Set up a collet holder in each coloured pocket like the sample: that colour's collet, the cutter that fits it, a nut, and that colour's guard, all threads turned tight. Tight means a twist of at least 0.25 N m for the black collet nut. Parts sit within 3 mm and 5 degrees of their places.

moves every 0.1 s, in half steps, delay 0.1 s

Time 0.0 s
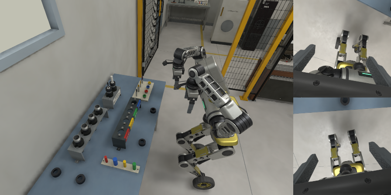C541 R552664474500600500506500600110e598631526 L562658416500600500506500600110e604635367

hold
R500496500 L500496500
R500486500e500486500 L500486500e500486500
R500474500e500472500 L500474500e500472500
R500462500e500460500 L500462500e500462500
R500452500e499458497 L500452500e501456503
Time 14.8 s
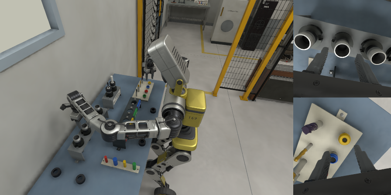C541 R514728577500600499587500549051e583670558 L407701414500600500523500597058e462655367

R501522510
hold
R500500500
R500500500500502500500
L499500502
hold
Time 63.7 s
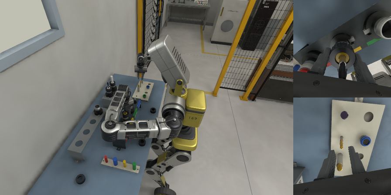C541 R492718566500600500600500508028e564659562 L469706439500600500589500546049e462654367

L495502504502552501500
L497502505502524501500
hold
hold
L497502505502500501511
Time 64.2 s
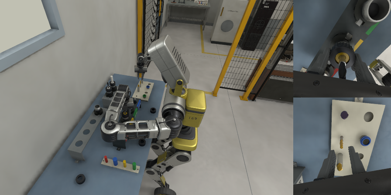C541 R492718566500600500600500508028e564659562 L469706439500600500599500515049e462655367

hold
L499502502
hold
L500500500500496500500
L500500500500474500500
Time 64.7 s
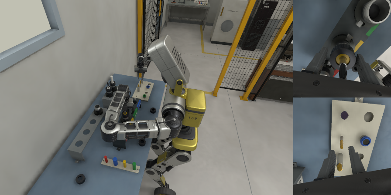C541 R492718566500600500600500508028e564659562 L469706439500600500599500515060e462655367

L500500500500448500500e501488498
L500500500500422500500
L500500500500402500500
L502500501500390500500
L500500500500388500500
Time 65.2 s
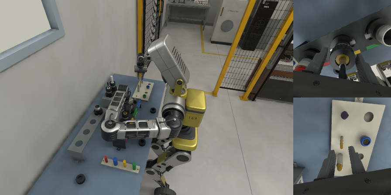C541 R492718566500600500600500508028e564659562 L469706439500600500570500571060e462653367

L500500500500388500500
L500500500500388500500e501488498
L500500500500390500500
L500498500500390500500
L500500500501388498500
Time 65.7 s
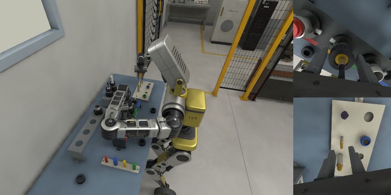C541 R492718566500600500600500508028e564658562 L469706439500600500476500597060e462651367

L501500498502388501500e503486495
L501500498500388500500
L500498500500390500500
L499500502500390500500
L500500500500388500500
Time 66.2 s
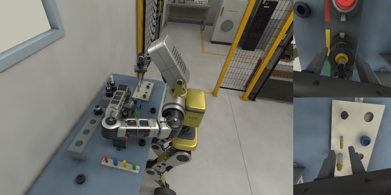C541 R492718566500600500600500508028e564659562 L469706439500600500405500530060e463648367

L503500499500388500500e503484499
L500500500500390500500
L500500500500390500500
L500500500500388500500
L500500500500388500500
